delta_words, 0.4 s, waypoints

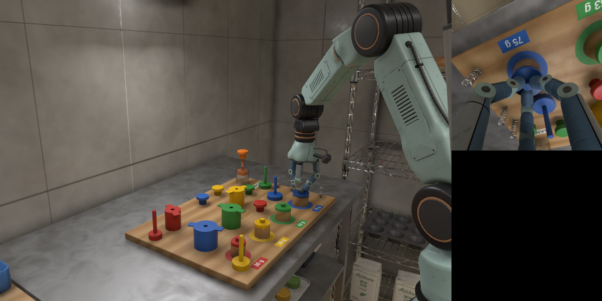R 237 398 1033, 0 100 0, -100 0 -4, 9, tips 0 -11 147, 11 6 147, -11 7 147. Base. Camera 477, 0 26 97, 100 0 0

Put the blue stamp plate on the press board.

R down 4 close 9t500506497i492495495m508494495 B500501500
